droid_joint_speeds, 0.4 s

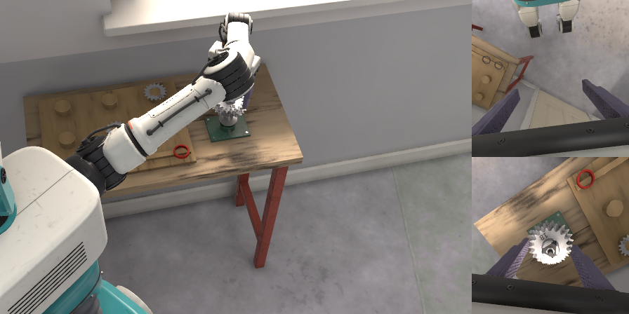R joints 44 123 -84 74 -55 66 -157, 97 -749 137, 0 0 -100, 98 22 1, 85. L joints 141 3 -106 79 -38 91 -111, 371 -37 394, 0 0 -100, 0 100 0, 128. Torso joints 331. Camera -546 211 1403, 32 -51 -80, -79 -61 7

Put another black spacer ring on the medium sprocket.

[-0.10, 0.18, 0.27, 0.15, 0.00, 0.18, 0.10, 0.33, 0.00, 0.00, 0.00, 0.00, 0.00, 0.00, 0.00, 0.00, 0.000]
